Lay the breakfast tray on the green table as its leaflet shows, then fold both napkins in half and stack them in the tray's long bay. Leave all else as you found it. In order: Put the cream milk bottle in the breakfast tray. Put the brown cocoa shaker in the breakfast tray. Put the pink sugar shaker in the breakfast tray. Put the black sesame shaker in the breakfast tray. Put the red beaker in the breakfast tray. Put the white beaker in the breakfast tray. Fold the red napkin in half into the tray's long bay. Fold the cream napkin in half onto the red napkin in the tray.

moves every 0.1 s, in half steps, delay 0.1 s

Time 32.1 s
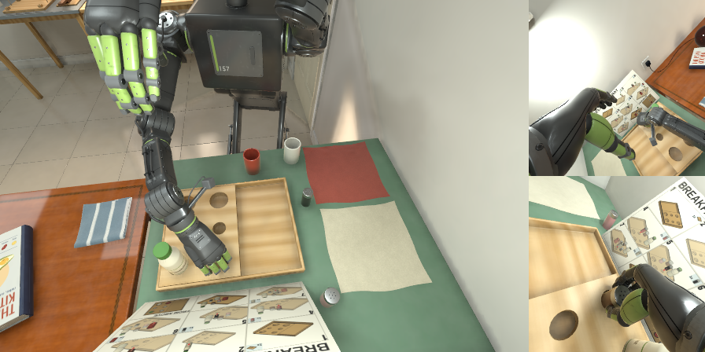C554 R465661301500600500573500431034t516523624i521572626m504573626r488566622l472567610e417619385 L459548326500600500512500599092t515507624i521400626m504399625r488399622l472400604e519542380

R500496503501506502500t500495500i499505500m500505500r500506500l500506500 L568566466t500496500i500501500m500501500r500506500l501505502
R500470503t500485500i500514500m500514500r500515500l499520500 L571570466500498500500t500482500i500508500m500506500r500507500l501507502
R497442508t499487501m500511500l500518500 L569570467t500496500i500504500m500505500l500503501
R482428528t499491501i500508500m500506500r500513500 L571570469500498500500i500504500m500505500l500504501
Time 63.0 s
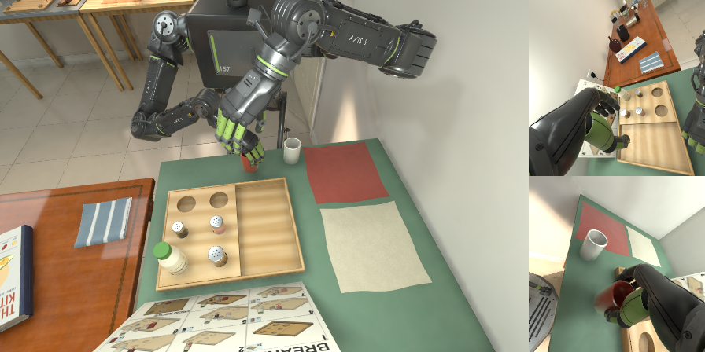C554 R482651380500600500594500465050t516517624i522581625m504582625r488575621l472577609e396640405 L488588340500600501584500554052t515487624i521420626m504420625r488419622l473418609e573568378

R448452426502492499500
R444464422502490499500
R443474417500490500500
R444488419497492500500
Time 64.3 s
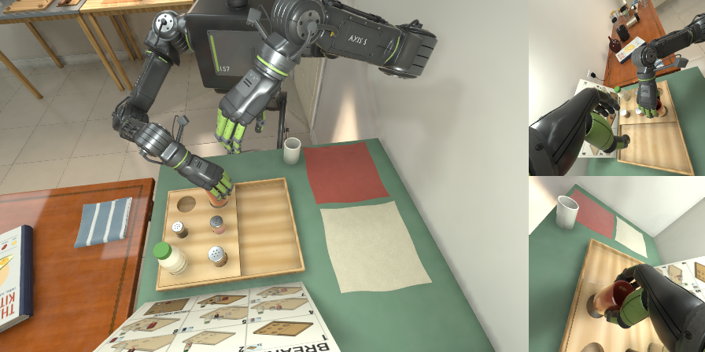C554 R460648347500600500597500478050t516517624i522581625m504582625r488575621l472577609e388629399 L488588340500600500584500554052t515487624i521420626m504420625r488419622l473418609e574568378

R497504505
R495506507
R495506507
R495506507
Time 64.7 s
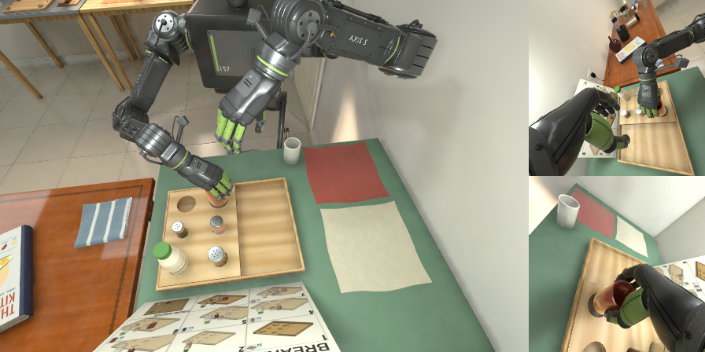C554 R460649347500600500597500478050t516517624i522581625m504582625r488575621l472577609e388629400 L488588340500600501584500554052t515487624i521420626m504420625r488419622l473418609e574568378

R495506507
R494506505
R495506504
R498508504
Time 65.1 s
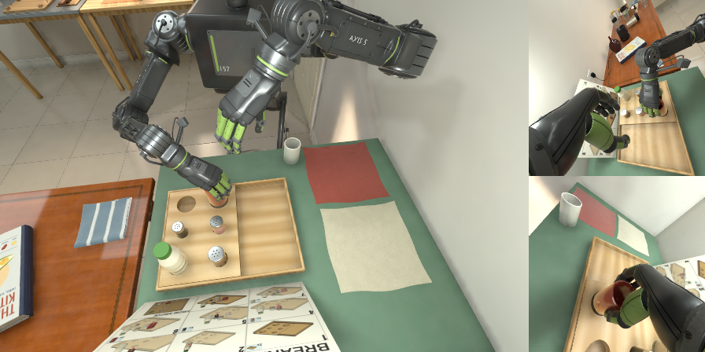C554 R459651348500600500597500478050t516517624i522581625m504582625r488575621l472577609e387630401 L488588340500600501584500554052t515487624i521420626m504420625r488419622l473418609e574568378

R500510503
R500508503
R498508501
R498508501t502525495
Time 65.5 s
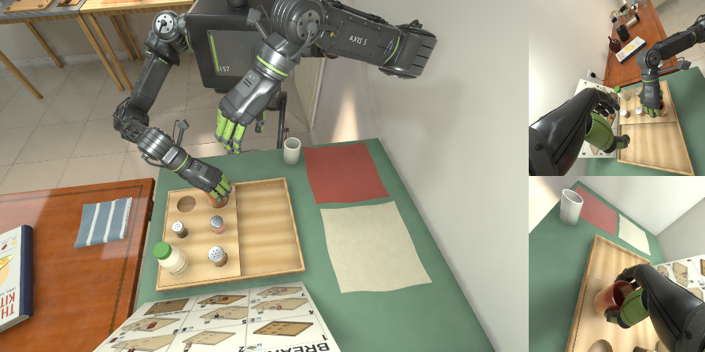C554 R458654348500600500597500478050t516517624i522581625m504582625r488575621l472577609e387631402 L488588340500600501584500554052t515487624i521420626m504420625r488419622l473418609e574568378

R500508503
R500510503
R498510501
R498508501
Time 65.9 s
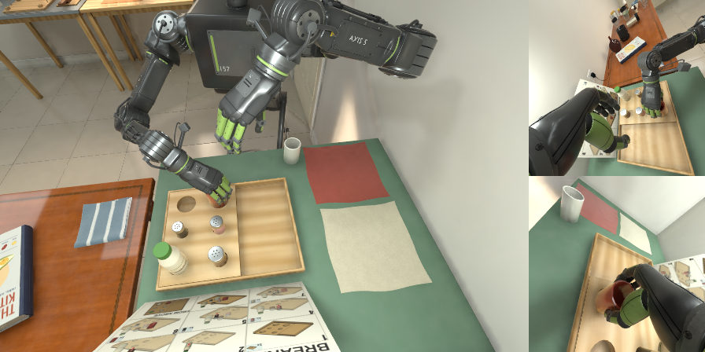C554 R458656348500600500597500478050t516517624i522581625m504582625r488575621l472577609e387632403 L488588340500600501584500554052t515487624i521420626m504420625r488419622l473418609e574568378

R500508503
R500508503
R498508501
R498506501
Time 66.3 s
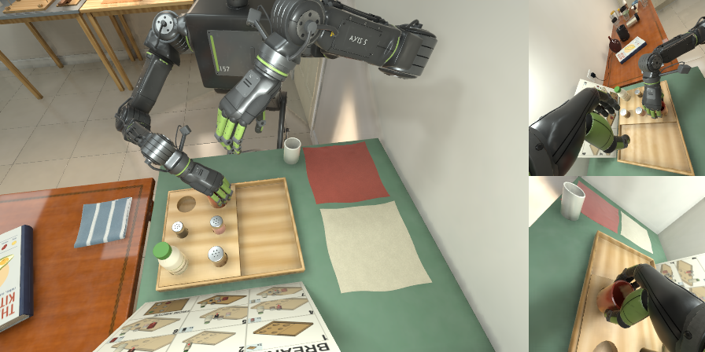C554 R458659348500600500597500478049t516517624i522581625m504582625r488575621l472577609e387633404 L488588340500600501584500554052t515487624i521420626m504420625r488419622l473418609e574568378

R498498501
hold
hold
R500498503
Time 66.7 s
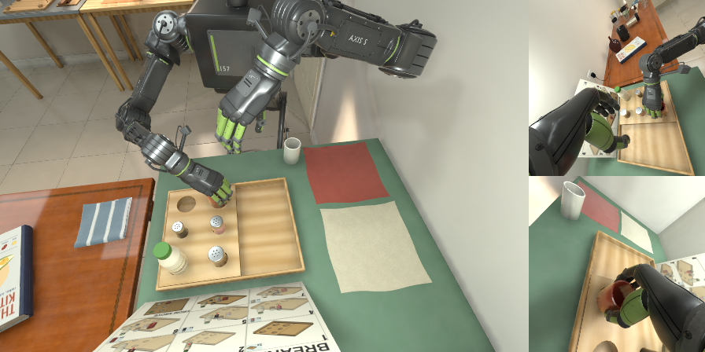C554 R458659348500600500597500478049t516517624i522581625m504582625r488575621l472577609e387633404 L488588340500600501584500554052t515487624i521420626m504420625r488419622l473418609e574568378

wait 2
Rt501524495i498485498m500491499
R498498501502498499500t500512498i499493499m500495499
R498498501502494499500t500499500i501500500m500501500
R498498501500494500500t500498500i501502500m500502500r500503500l500503500
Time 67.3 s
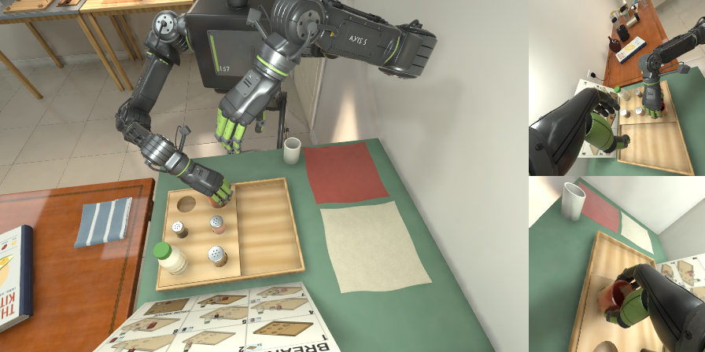C554 R458659348500600501598500479050t516516624i521581625m504582625r488575621l472577609e387633404 L488588340500600501584500554052t515487624i521420626m504420625r488419622l473418609e574568378

R501494502498494501500t500496500i500504500m500504500r500505500l500505500
R500468503500492500500t499486500i500511500m500511500r500515500l500514499
R504442507500490500500t499478499i499516500m500515500r500518500l500516498
R524430525500486500500t499485500i500510500m500509500r500516500
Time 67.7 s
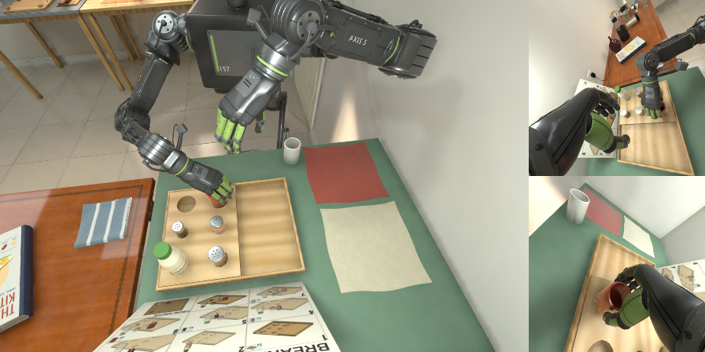C554 R458655348500600500599500484067t516507625i522589626m504590625r488585622l472587609e387632402 L488588340500600501584500554052t515487624i521420626m504420625r488419622l473418609e574568378

R548434543500486500500t499494500r500508500l501505498
R565446558500486500500t500501500i500499500l500503499
R573458564500484500500
R577468566500484500500l500502499
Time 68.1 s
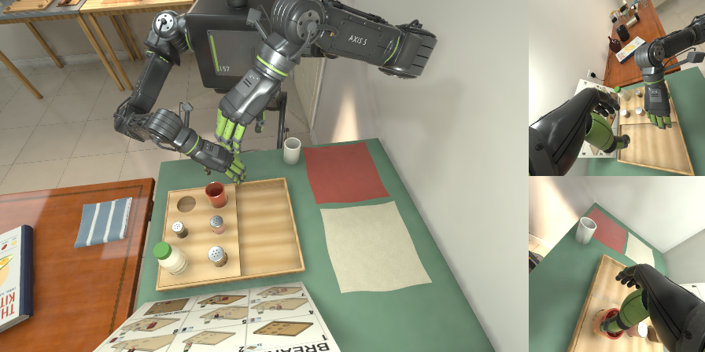C554 R469642358500600500600500495084t515497624i521596625m504596625r487597622l472596606e391628397 L488588340500600501584500554052t515487624i521420626m504420625r488419622l473418609e574568378

R580476566500484500500
R583484566502484499500
R583488566502484499500
R583494563500484500500
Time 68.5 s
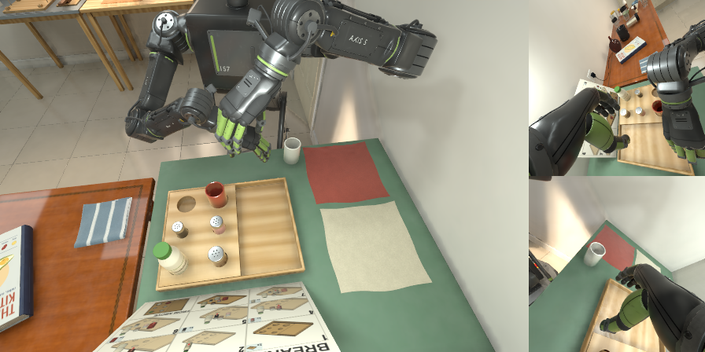C554 R487638372500600500600500507084t515497624i521596625m504596625r487597622l473594607e402627392 L488588340500600501584500554052t515487624i521420626m504420625r488419622l473418609e574568378

R583500563500484500500
R583506563500486500500
R584512562499486498500e563494491
R581522557500484497500e547474484
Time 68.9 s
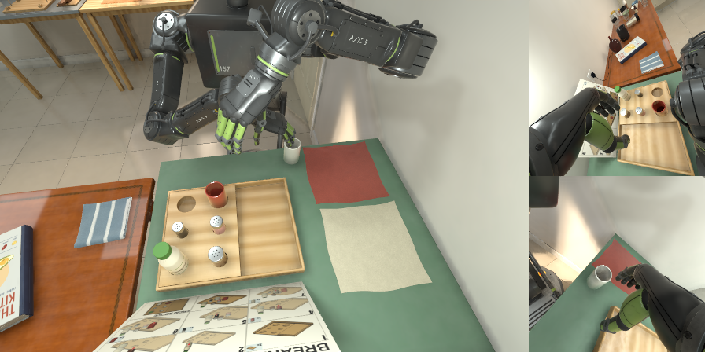C554 R506638386499600500598501519084t515497624i521596626m504596625r487597622l473594607e417627389 L488588340500600501584500554052t515487624i521420626m504420625r488419622l473418609e573568378

R570530551502486499500e534460479
R550534537502490499500e521468485
R529534522500492497500e509482492
R511522509e500494497
